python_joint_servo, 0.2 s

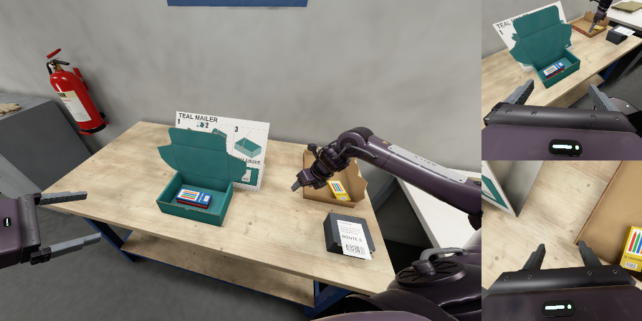R joints 20 80 -23 104 -69 -13 -75, 481 -423 92, 34 5 -94, -2 -100 -6, 67. L joints 5 69 14 122 -67 22 -128, 456 209 281, 36 -76 -54, -93 -31 -18, 110. Torso joints 734. Base. Head -21 41. Camera 133 -30 634, 70 -27 -66, -36 -93 0
right.servo_j([0.343, 1.392, -0.397, 1.809, -1.207, -0.220, -1.304])
right.gripper.move(0.067)
left.servo_j([0.091, 1.209, 0.250, 2.136, -1.174, 0.380, -2.227])
left.gripper.move(0.110)
torso.move(0.734)
base.move(0.000, 0.000, 0.000)
head.move(-0.365, 0.718)

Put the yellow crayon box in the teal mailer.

right.servo_j([0.341, 1.421, -0.400, 1.692, -1.225, -0.197, -1.301])
head.move(-0.364, 0.720)
